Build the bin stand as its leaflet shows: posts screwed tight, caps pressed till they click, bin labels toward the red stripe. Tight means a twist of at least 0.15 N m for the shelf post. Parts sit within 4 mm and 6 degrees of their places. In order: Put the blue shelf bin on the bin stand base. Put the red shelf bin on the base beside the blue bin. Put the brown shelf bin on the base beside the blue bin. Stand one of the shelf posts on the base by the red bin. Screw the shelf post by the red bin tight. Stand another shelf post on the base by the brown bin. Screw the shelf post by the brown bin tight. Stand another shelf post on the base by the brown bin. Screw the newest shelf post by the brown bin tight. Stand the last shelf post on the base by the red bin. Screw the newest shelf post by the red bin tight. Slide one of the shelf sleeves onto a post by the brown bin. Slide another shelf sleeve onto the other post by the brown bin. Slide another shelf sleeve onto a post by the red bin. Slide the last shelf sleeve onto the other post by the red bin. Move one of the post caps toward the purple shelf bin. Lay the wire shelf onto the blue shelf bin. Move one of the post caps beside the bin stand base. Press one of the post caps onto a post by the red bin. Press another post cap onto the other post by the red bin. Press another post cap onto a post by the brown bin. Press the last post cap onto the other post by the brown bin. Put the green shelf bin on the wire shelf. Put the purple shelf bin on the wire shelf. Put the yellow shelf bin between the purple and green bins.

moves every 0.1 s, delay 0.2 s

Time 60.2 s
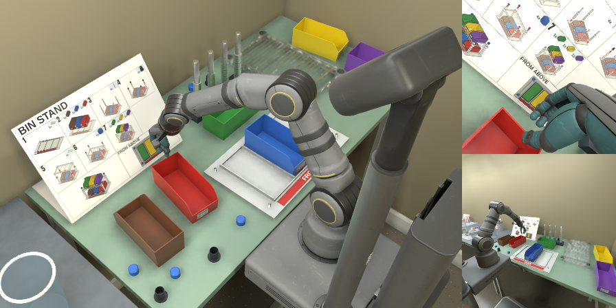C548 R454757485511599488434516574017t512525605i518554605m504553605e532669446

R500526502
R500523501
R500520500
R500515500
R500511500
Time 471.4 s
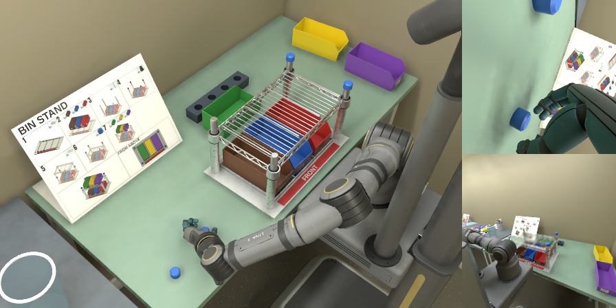C548 R484776436530557576406505534042t512512605i517566605m504566606e561707406

R503482503470488509500
R503487503468487508500
R503491504467487507500
R503493504466487506500
R502495504467487505500
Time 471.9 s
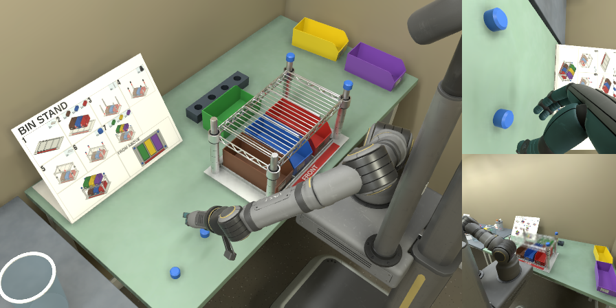C548 R484769435512584553402503518042t512512605i517566605m504566606e570686411

R502496504469488504500
R501496504473489503500
R500496503477491502500
R499497503481492501500
R499497502485494501500
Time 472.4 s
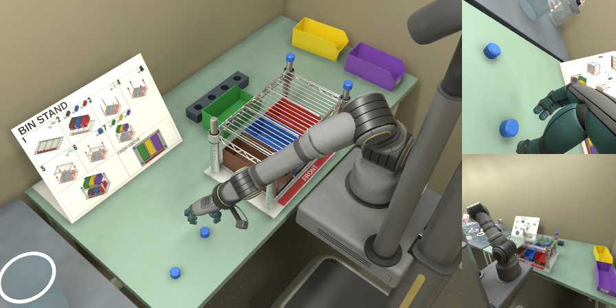C548 R485768435501599516400501500042t512512605i517566605m504566606e569670429

R499497502490496501500
hold
hold
hold
hold
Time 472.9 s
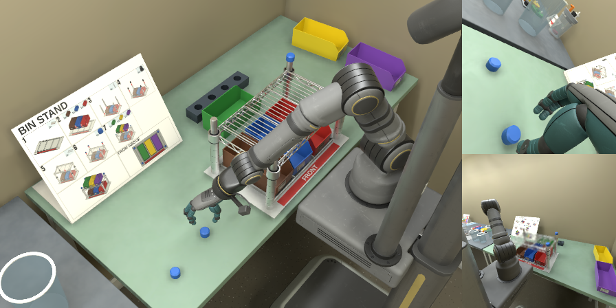C548 R485767435499600500400499494042t512512605i517566605m504566606e566665445

hold
R500508501
R500517501499500499500
R500523500
R500524501
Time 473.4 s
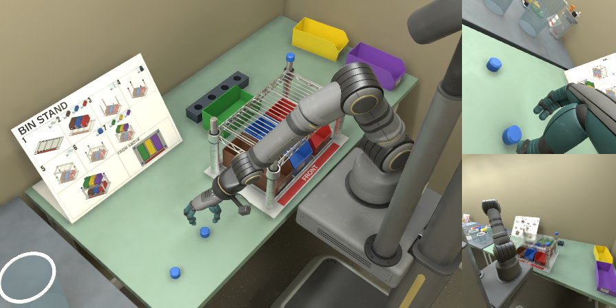C548 R485769435500600500400500494042t512512605i517566605m504566606e565665446

R500522501
R500519501
R500514501
R501510501
R501506501
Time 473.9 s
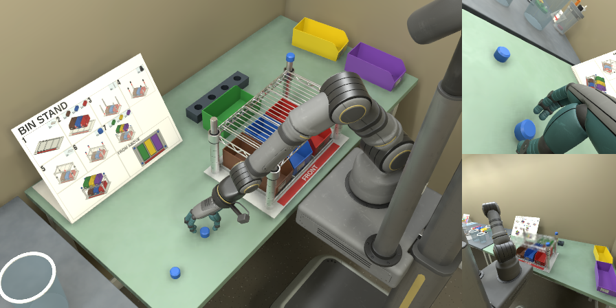C548 R484777435501600499400500494042t512512605i517566605m504566606e560669444

hold
hold
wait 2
Rt500507500i500495500m500494500
hold
hold
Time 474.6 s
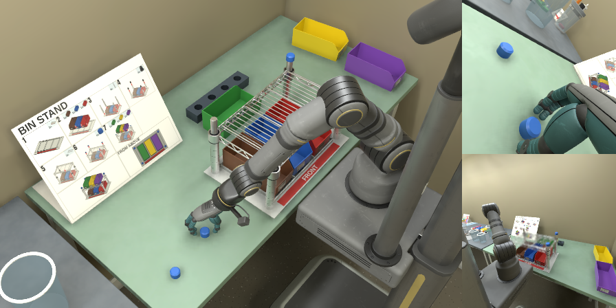C548 R485780435500600499400500494042t512512605i517566605m504566606e559671442

Rt500505499i500495500m500494499
Rt500505500m500494500
Ri500496500m500494500
Rt500503500i500496500m500495500
Rt500499500i500496500m500499500
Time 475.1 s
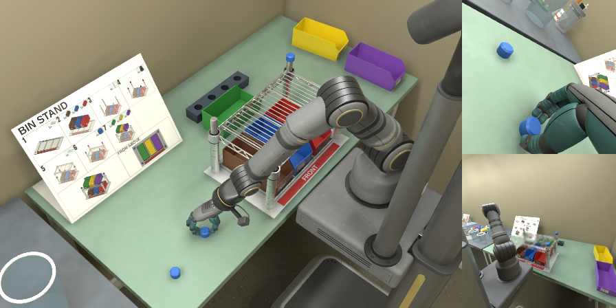C548 R485780435500600499400500494026t512520604i517559605m504558605e559671442

Ri500496500
Rt501504499i500499500m500498499
Rt501513497i500495498m500495498
Rt501514496
R500496501t501514496i500493498m500495498
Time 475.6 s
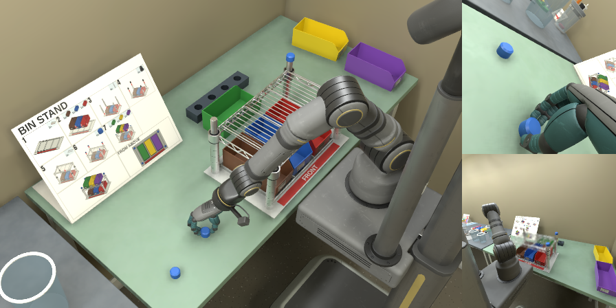C548 R485779435500600499400500494022t513521605i517556605m504555605e559671442

R500490501t501514496i500492498m500494498
R500479501
R500468501
R500456501
R500444501
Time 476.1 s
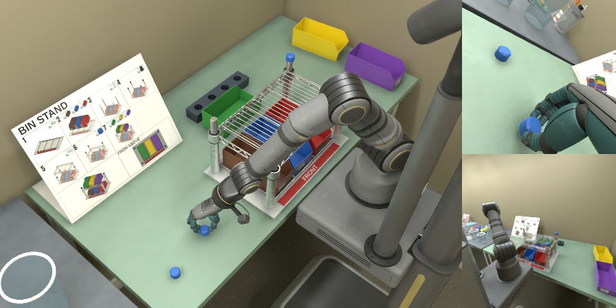C548 R485776435500600499400500493019t513523604i518556605m503555605e560669443

R501434503
R501427506500501500500
R502424512500503500500t501515496i499491498m500493498
R502423518500505500500t501517495i499490497m500493497
R504427528500507500500t501519494i499488496m500492497
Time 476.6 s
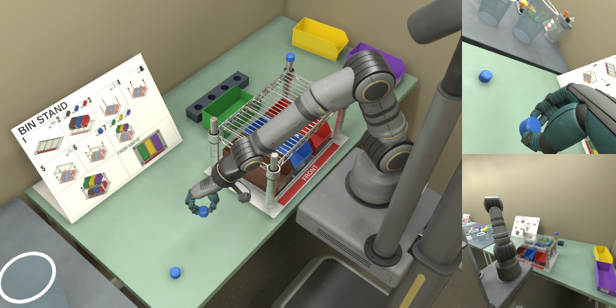C548 R484753436500600499400500494019t513523604i518556605m503555605e571661451

R504431537500510500500
R505439548501513499500
R506448557500516499500
R507458566500518500500
R507468572500520500500
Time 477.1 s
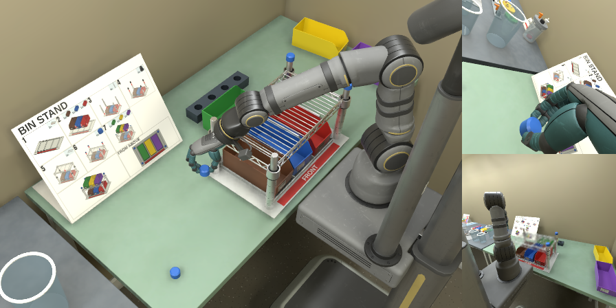C548 R486726448500600500400500506019t512523604i517555605m503554605e586656457

R507477574501520500500
R507486572501520500500t501517495i500490497m501493497
R507494565501518500500t501515496i500492498m501494498
R506504556501516500500t501513496i500493498
R505512543500512500500t501514496i500492498
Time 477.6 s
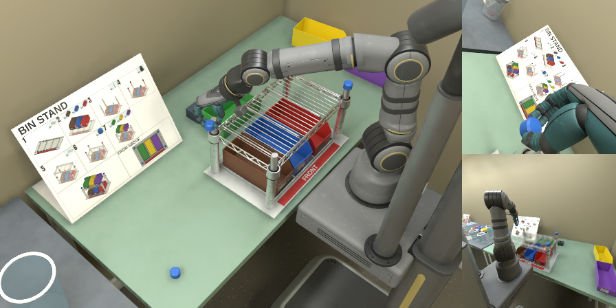C548 R488716475500600500405500531019t512523604i517555605m503554605e591656460

R503517528t501513496i500493498
R502517516500504500500
hold
hold
hold
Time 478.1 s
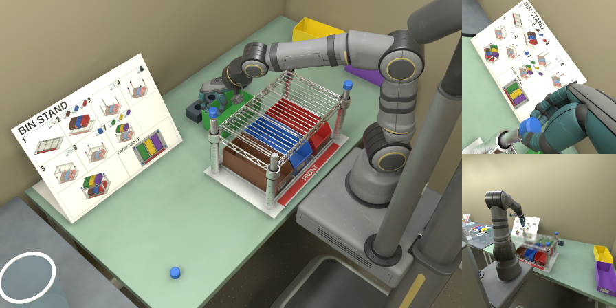C548 R490720488500600500410500543019t512523604i518555605m503554605e589656461

R500501501
hold
hold
R500501500
R500503500
R501504500
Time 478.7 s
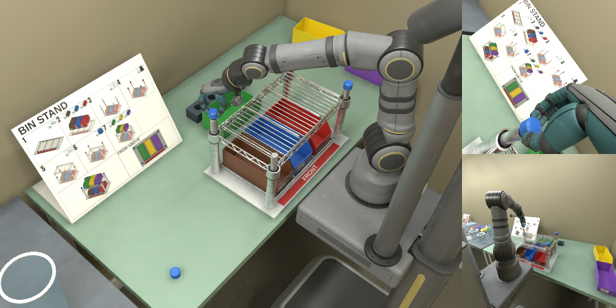C548 R490721489500600500410500544019t512523604i518555605m503554605e589656461

R501505500
R501505501
R500504501
R500504501
R500504501
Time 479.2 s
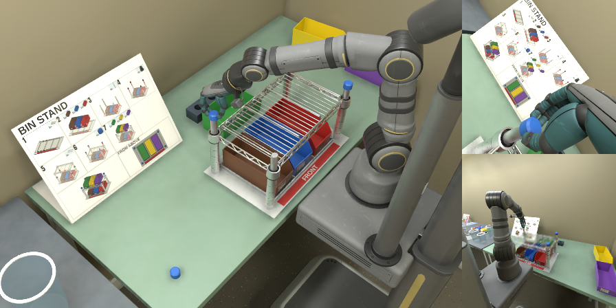C548 R490723488500600500410500544019t512523604i518555605m503554605e589656461

R500504501
R500504501
R500504501
R500505501
R500505501
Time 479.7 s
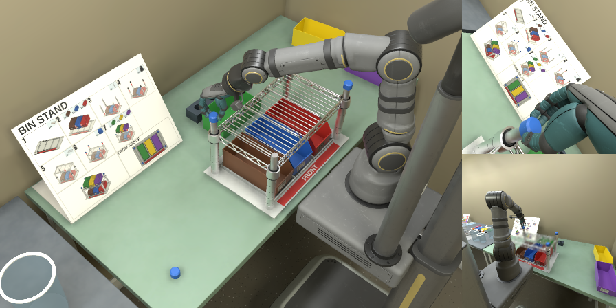C548 R490725488500600500410500544019t512523604i518555605m503554605e588656461

R500505501
hold
hold
hold
hold
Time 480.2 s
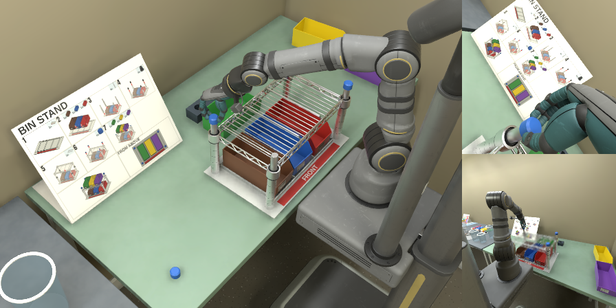C548 R490726489500600500410500544019t512523604i518555605m503554605e588656461

R500501501t503519494i499489496m501492496
R500503501t503520494i499488496
R500505501t503521493i499487495m500491496
R501508500i499488496m500491497
R501510500t503525491i499486495
R501512500t503527489i499484494m501490496
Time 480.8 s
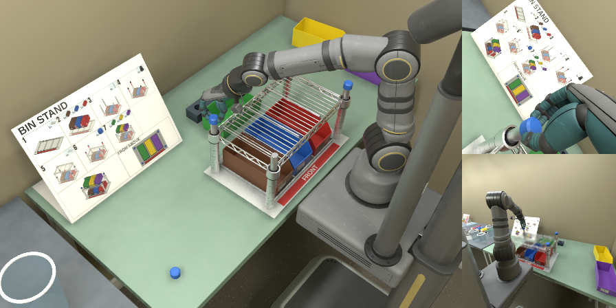C548 R490727489499600500410499544019t513523604i518554605m504554605e587656461

R500512501t504530488i499482494m501489496
Rt504529488
hold
Rt504530487m500489496
hold
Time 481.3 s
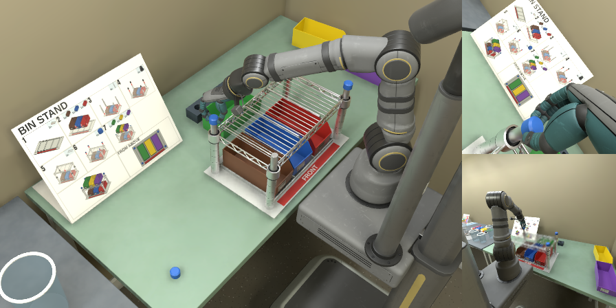C548 R490728489498600500410498544018t512524604i517554605m504554605e587656461

hold
R500504501500500499500t502516495i500491497m500494498
R500500501t500499500i500499500m501500500
R500499501i500501500m501501500
R500498501500500500500t500499500i500502500m501502500
Rt500499500i500502500m500502500
Rt500498500i500503500m500503500
Rt501491500i500509500m500509500
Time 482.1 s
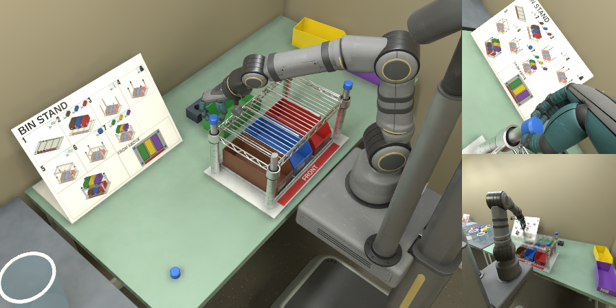C548 R490728489499600501410499544022t512521604i517556605m504555605e587656461

Rt501490500i500510500m500510500
Rt501493500i500507500
hold
R500498501m499501500
R501491501
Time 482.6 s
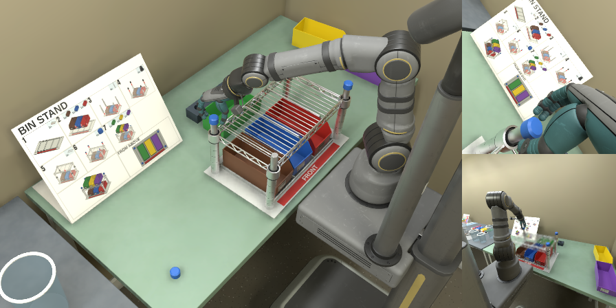C548 R490727489499600501410499544041t513512604i517566605m504566605e587656461

R500481499i501501500
R498471490499497500500
R494466478499494500500
R489472459500489500500
R484483442500484500500
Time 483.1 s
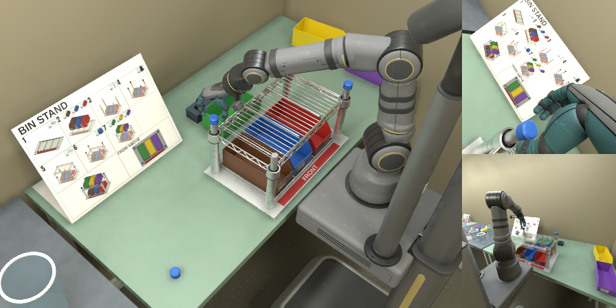C548 R490723488499600501410499543042t513512604i518566605m503567605e589656461

R481494430500481500500
R479501425500479500500
R479507423500479499500
R479510423499479499500
R480515423499479500500
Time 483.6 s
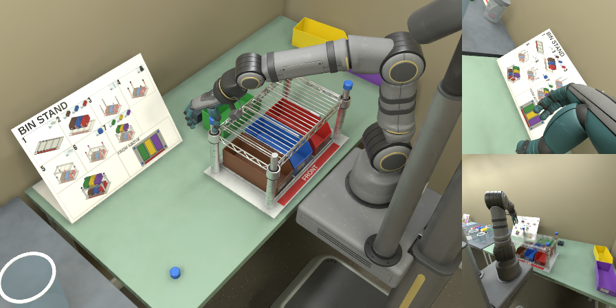C548 R484716467499600500403499525042t513512604i518567605m503567605e588656459

R480519425499480500500
R481525427500480500500
R481531429500481500500
R482539433499482500500
R483546438499483500500
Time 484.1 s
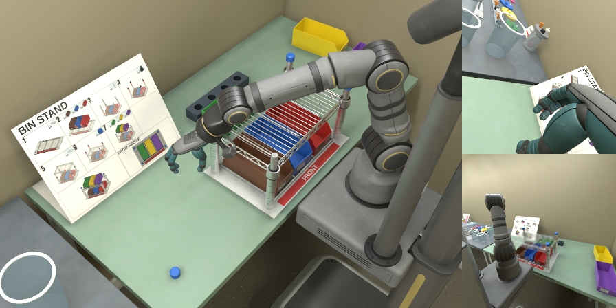C548 R476722437500600500400500497042t513512604i518567605m503567605e577659455

R485554446499485500500
R488561453499487500500
R491564464499490501500
R494564474499492501500
R496558484
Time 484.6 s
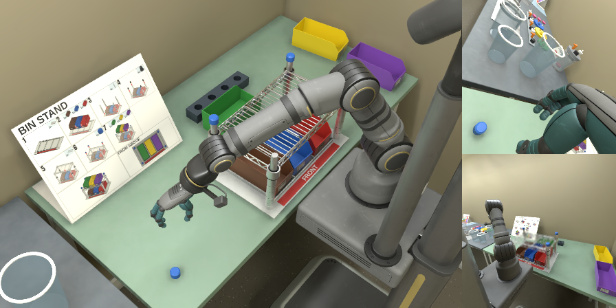C548 R469740413501600500403501475042t513512604i518567605m503567605e562666449

R497551491500497501500
R499541495
R500532498500499500500
R500520500
hold
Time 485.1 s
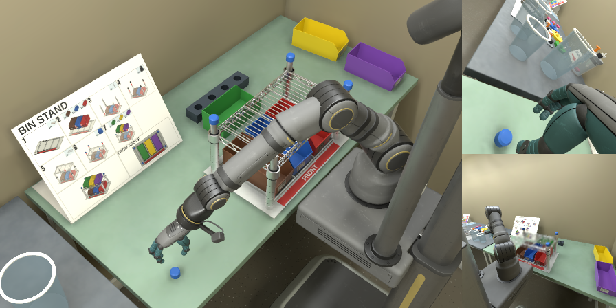C548 R467762405500600500405500468042t513512604i518567605m503567605e553675443

hold
hold
hold
R501508501
R501517501
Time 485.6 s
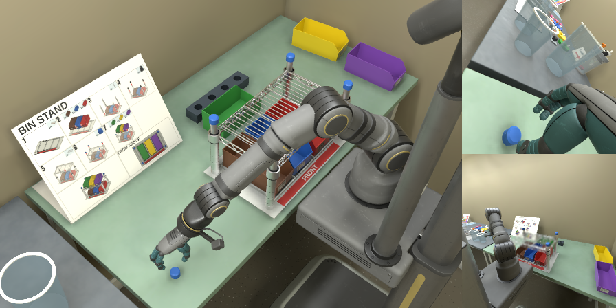C548 R467768405500600500405500468042t513512604i518567605m503567605e551677442

R500524501
R500524501
R500522502
R500519502
R500514501
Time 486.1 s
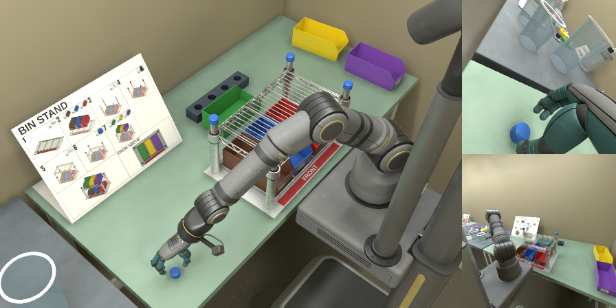C548 R467774405500600500405500468042t513512604i518567605m503567605e549680441

R500510501
hold
hold
hold
hold
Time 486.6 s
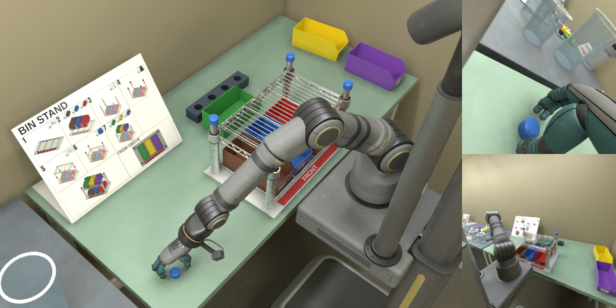C548 R467779405500600500405500468042t513512604i518567605m503567605e547683439

Rt500505500i500495500m500495500
hold
Rt500505500
Rt500504500i500496500m500495500
Rt500504500i500496500m500496500
Ri500496500m500496500
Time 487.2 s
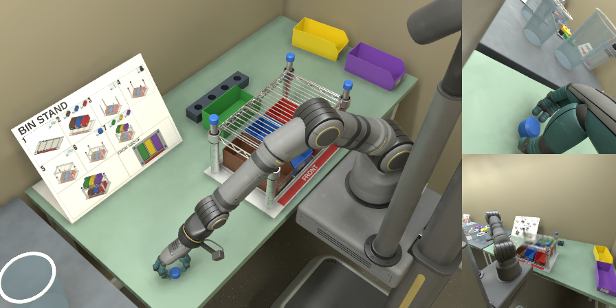C548 R467779405500600500405500468033t513516604i518562605m503562605e547683439

Rt500504500i500496500m500496500
Rt500504500i500496500m500496500
Rt500504500i500496500m500496500
Rt500504500i500496500m500496500
Rt500499500i500501500m500495500
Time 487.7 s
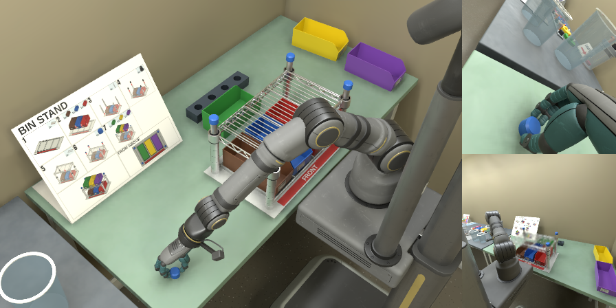C548 R467779405500600500405500468023t513521604i518557605m503556605e547683439

Rt500507498i499496499m500499499
Rt501515495i499492497m500497498
hold
R501497501i500492498
R501491501t501513497i500491498m501495499
R501480501i500490498
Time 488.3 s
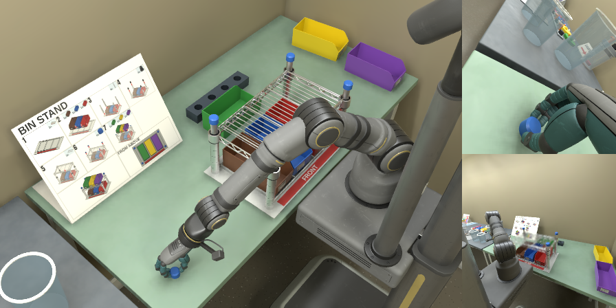C548 R467779405500600500405500468019t513523604i518556605m503555605e547683439

R501469501t501513497i499490497m501494498
R502457502500499501500t501514496i499490497
R504446504500497501500t501515496
R508437508500494500500t501516495
R513431511500491500500i499490497
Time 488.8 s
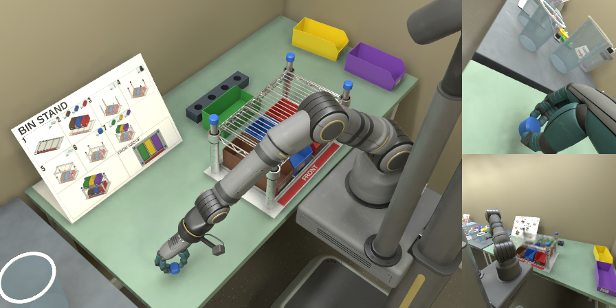C548 R467772405500600500405500468019t513523604i518555605m504554605e550679441

R518429516500487500500t502518494i499489496
R523430521500483500500t502519494i499488496m500494497
R530434526500479499500e536474536
R536439530500475499500
R541445535500470499500
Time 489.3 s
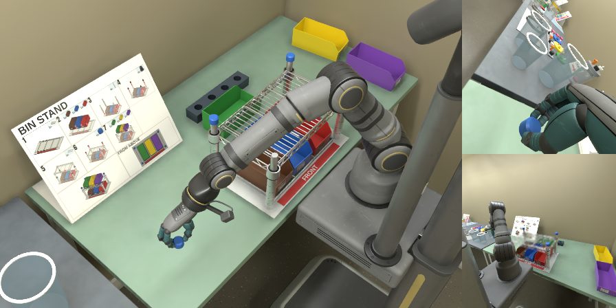C548 R472746409499600500410499456019t513523604i518555605m503554605e560667453

R545452538500467500500
R549459542500464500500
R552466544500461500500
R555472545499459499500
R556478547499458499500
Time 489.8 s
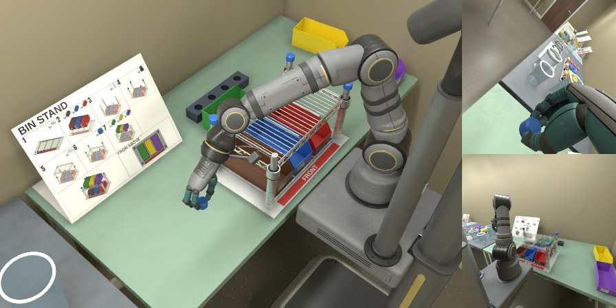C548 R487726422499600501432500426019t513523604i518555605m503554605e577659463

R557482547499458499500
R557487548499458499500
R556491548499459499500
R553494546500461499500
R548499542500465499500
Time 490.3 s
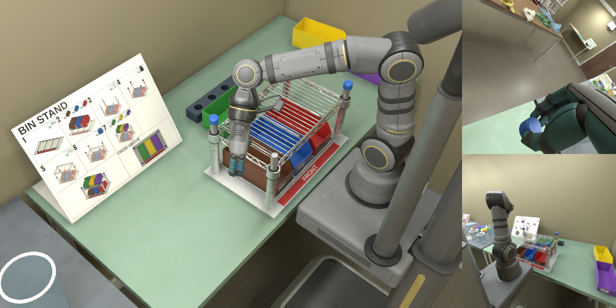C548 R509717440498600501480500402019t513523604i518555605m503554605e588656460

R541506536500470499500
R531513528500477498500
R520518518500484498500
R511517511
hold
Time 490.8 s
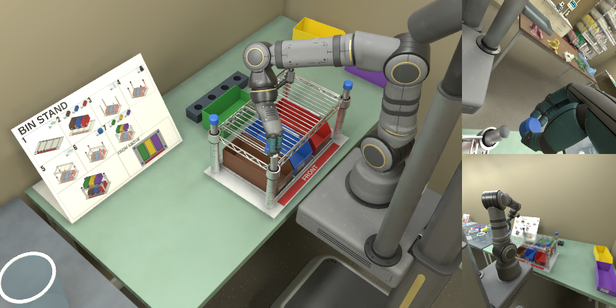C548 R527718455498600500525500403019t513523604i518555605m503554605e591656459

R502506503
R501502501
hold
hold
hold
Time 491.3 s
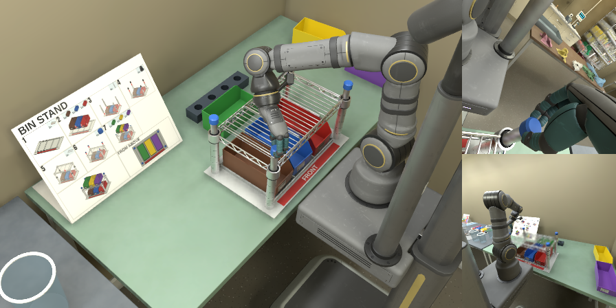C548 R529722457500600500532500405019t513523604i518555605m503554605e590656460

hold
R500500501
R499501502
R499503502
R500504501
R500504501
R500503501
R500503501
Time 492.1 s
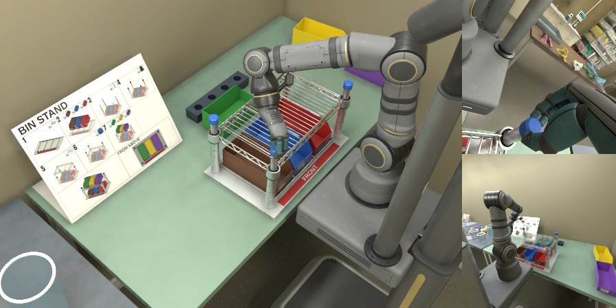C548 R529723457500600500532500405019t513523604i518555605m503554605e590656460

R500504501
R500504501
R500504501
R500504501
R500504501
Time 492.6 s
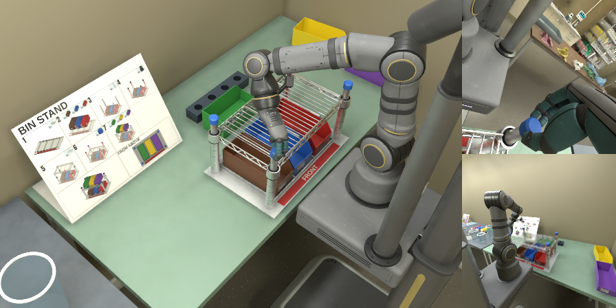C548 R529724457500600500532500405019t513523604i518555605m503554605e590656460

R500504501
R500504501
hold
hold
hold
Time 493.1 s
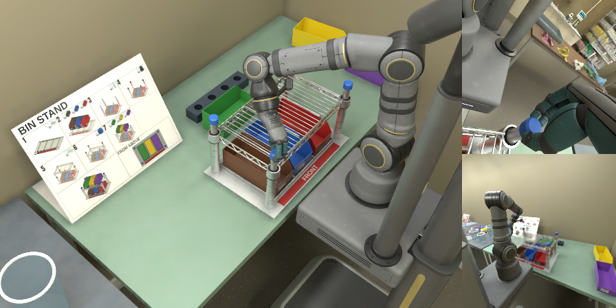C548 R529726457500600500532500405019t513523604i518555605m503554605e589656461

R501501501t502522492i500486495m500493498
R501503501t503528489i499482493m501491497
R501505501t503528488
R500507501t503529488i499481493m501490497
R500510501m500490496
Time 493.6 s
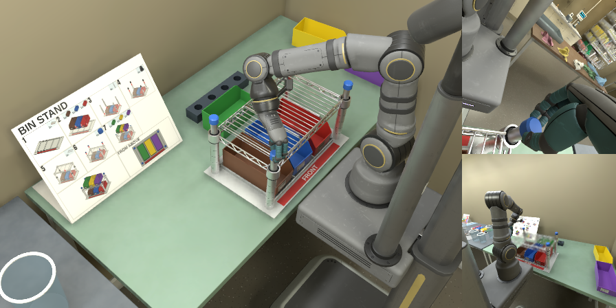C548 R529727457500600500532500405018t512524604i518554605m503554605e589656461

R500512501
R500511501
hold
R500508501500500500500
hold
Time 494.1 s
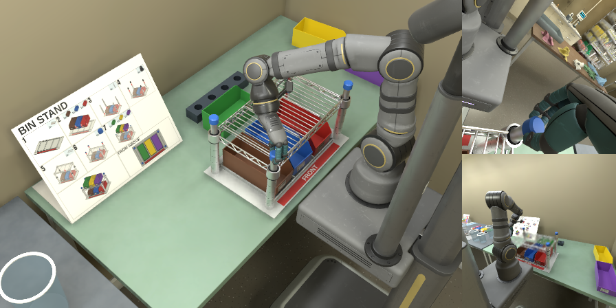C548 R529728457500600500532500405017t511524604i519552604m502553604e589656461

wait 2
R500502501500500500500t503516495i499491497m501495498
R500499501500500501500t501500500i500499500m500499500
R500498501t500499500i500501500m500501500
R500497501t500499500i500502500m500502500
R500497501t500499500i500502500m500502500
R500495501t500498500i500503500m500503500
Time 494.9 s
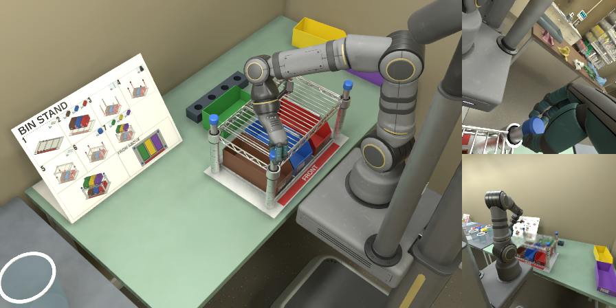C548 R529728457499600500532500405020t511521604i520553605m502554604e589656461

R500490501t501492499i499510500m500509500
R500485501t501490500i499511501m501510501
R500481501t502493500
R500479501i499504500
R500483501m501502500
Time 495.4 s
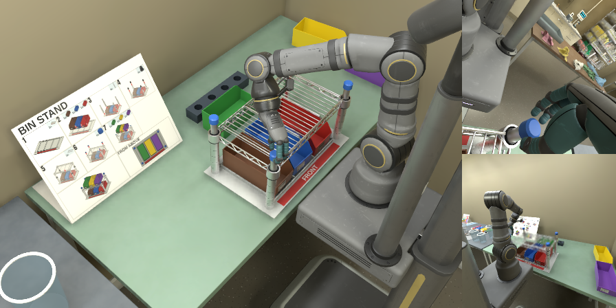C548 R529726457498600500532500405034t511515604i519562605m502562604e590656460

Ri499501500
hold
hold
hold
R496500509500503499500t500503500i500497500m500497500
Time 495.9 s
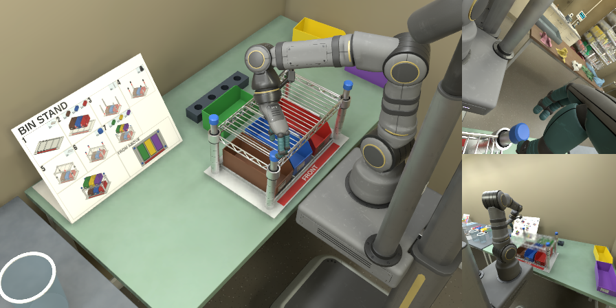C548 R529720457498600500532500405042t513512604i518567605m504567605e591656459

R490501519501507499500t500509500i500491500m500492500
R482501532502513499500t500512500i500488500m500488500
R475501544502518500500t500503500i500496500m500497500
R469503555503522501500t501508498i500494498m500498499
R464504564504526501500t500499500i500496500m500498500
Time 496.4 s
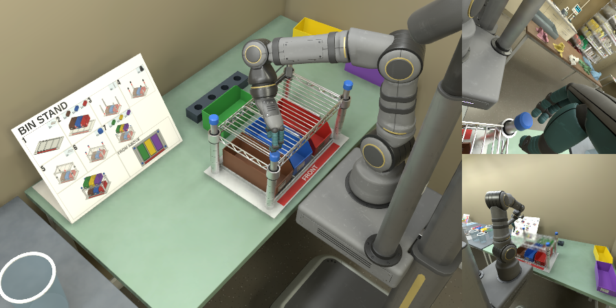C548 R526720463499600501525501403026t513520604i518558606m504558605e589656461

R461507569505528500500t500502500i500496500m500496500
R459509571505529500500t499501501
R459513571505529500500t500503501m500497500
R459516570505529500500t500502500i500498499m500499500
R460521570505529499500t501513496i500491497m500495498
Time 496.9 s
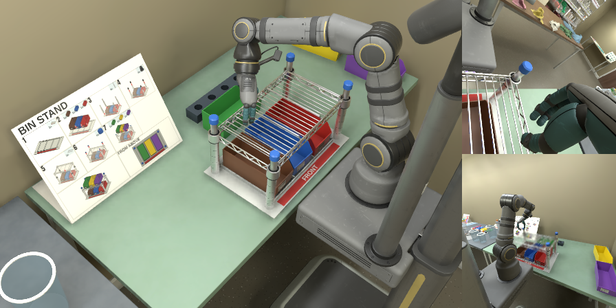C548 R512722487501600506490506401020t513522604i518554605m504555605e581660475

R460525568505528499500t500501500i500501500m500499500
R462533565505527499500i500502501
R464540561505525499500
R469546553504522499500
R474550543503518499500
